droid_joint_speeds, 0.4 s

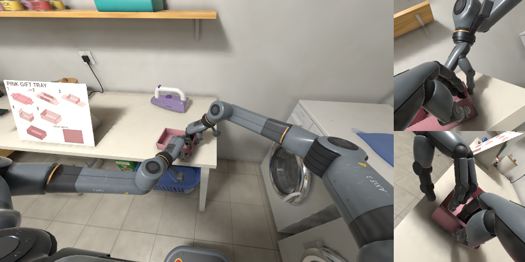R joints 69 33 -71 67 -74 54 129, 566 72 32, 1 0 -100, 7 100 0, 1, tips 17 40 122, 25 58 124, 6 58 123, -13 57 121. L joints 43 75 -86 130 -35 -52 123, 502 95 56, 51 -29 -81, -83 9 -55, 31, tips 16 -23 123, 26 -71 125, 6 -71 124, -15 -71 121. Torso joints 578. Base. Camera 130 9 536, 71 8 -69, 11 -99 0

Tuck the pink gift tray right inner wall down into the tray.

[0.00, 0.00, 0.00, -0.01, 0.00, 0.00, -0.01, 1.00, 0.000, 0.000, 0.000, 0.000, 0.000, 0.000, 0.000, 0.000, 0.000, 0.000, 0.000, 0.000, -0.05, -0.06, -0.01, -0.09, -0.08, 0.01, 0.04, 0.67, 0.000, 0.000, 0.000, 0.000, 0.000, 0.000, 0.000, 0.000, 0.000, 0.000, 0.000, 0.000, 0.000, 0.000, 0.000, 0.000]
